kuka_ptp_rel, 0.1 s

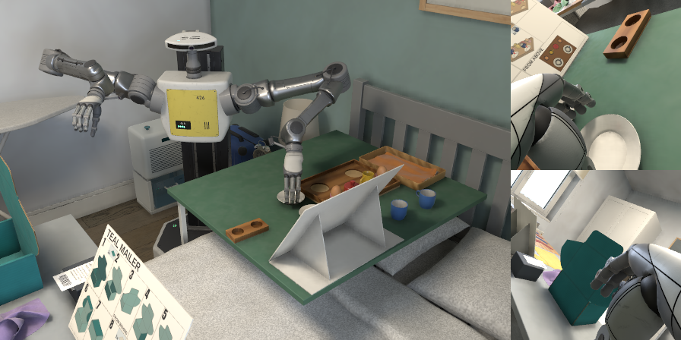R joints 144 109 -117 144 -128 61 -102, 497 -303 262, 58 -1 -81, 81 -2 58, 69, tips 12 8 134, 25 94 136, 7 93 135, -11 94 131. L joints 49 108 -71 138 42 -43 76, 502 432 38, 3 1 -100, -100 -5 -3, 104, tips 8 14 131, 25 -117 133, 6 -117 133, -11 -118 129. Torso joints 554. Base. Camera 2108 469 978, -88 -9 -47, -10 100 -1

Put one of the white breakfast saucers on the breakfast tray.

L: PTP_REL {A1 -0.09, A2 -0.07, A3 -0.07, A4 -0.16, A5 0.23, A6 0.32, A7 -0.06}
